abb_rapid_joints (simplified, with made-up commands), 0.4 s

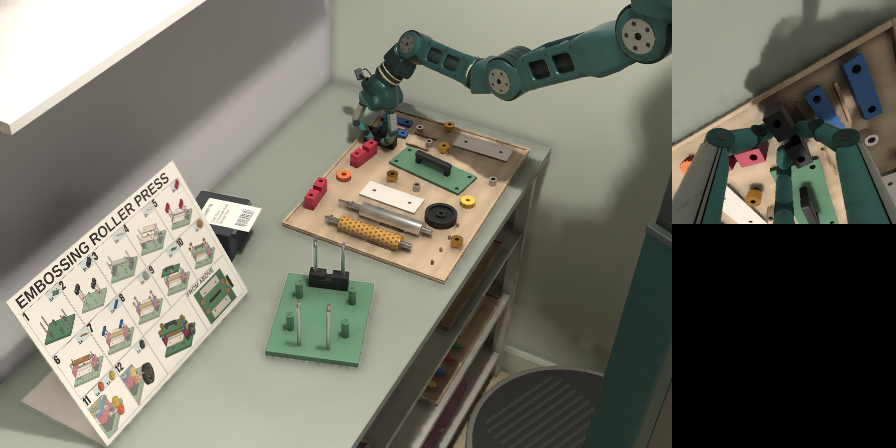R joints -5 46 41 34 -62 121, 646 103 34, 0 0 -100, -58 -81 0, 25, tips 0 -20 151, 20 12 152, -17 10 151. Torso joints 697. Base. Camera -704 1307 1303, 59 -48 -65, -62 -79 1
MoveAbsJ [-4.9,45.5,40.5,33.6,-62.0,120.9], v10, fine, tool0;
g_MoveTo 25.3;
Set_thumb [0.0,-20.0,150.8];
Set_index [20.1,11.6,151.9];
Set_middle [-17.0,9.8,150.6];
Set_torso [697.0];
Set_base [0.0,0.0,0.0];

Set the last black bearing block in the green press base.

MoveAbsJ [-4.9,45.2,42.3,33.2,-63.2,121.7], v20, fine, tool0;
g_MoveTo 9.6;
Set_thumb [0.0,-14.8,149.2];
Set_index [8.9,5.1,147.1];
Set_middle [-9.6,5.4,147.7];
Set_base [0.2,0.0,0.0];
